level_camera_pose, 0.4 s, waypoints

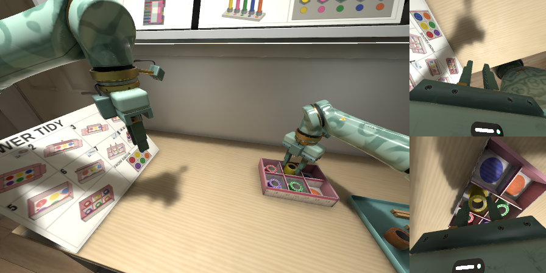R 330 379 368, 0 100 0, 50 0 -87, 38. L -147 182 250, 1 100 1, 69 0 -72, 24. Base. Camera 1237, 0 55 83, 100 0 0
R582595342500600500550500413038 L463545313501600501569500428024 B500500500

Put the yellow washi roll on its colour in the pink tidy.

R582600342500600501550501413053
